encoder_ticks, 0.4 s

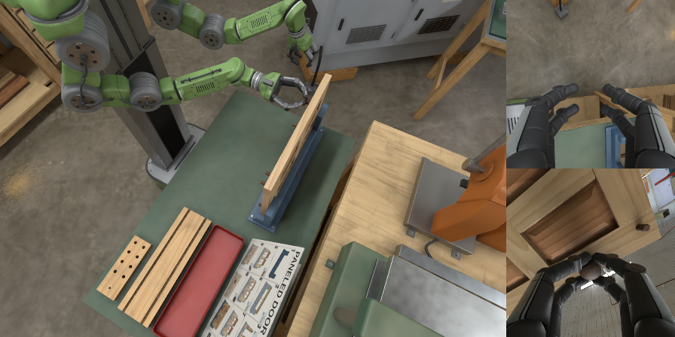R joints -46 -30 85 40 81 54 -173, 600 79 303, 100 0 0, 0 87 50, 0, tips 21 -6 143, 18 10 144, -18 9 144, -18 -11 144. L joints 20 -23 76 67 129 123 -68, 496 391 169, 26 25 -93, 97 -7 25, 35, tips 19 25 146, 18 -26 147, -18 -26 147, -18 25 147. Torso joints 692. Base. Camera 712 -497 972, -19 38 -91, 88 47 1
1527,1712,3018,2508,2975,2658,84,0,21,-6,143,18,10,144,-18,9,144,-18,-11,144,2279,1784,2907,2805,3512,3450,1275,35,19,25,146,18,-26,147,-18,-26,147,-18,25,147,692,0,0,2048

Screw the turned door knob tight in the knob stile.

1528,1746,2929,2600,3010,2664,452,0,19,8,134,18,-16,129,-18,-18,128,-18,17,128,2279,1784,2907,2804,3512,3450,1275,35,19,25,146,18,-26,147,-18,-26,147,-18,25,147,692,0,0,2048
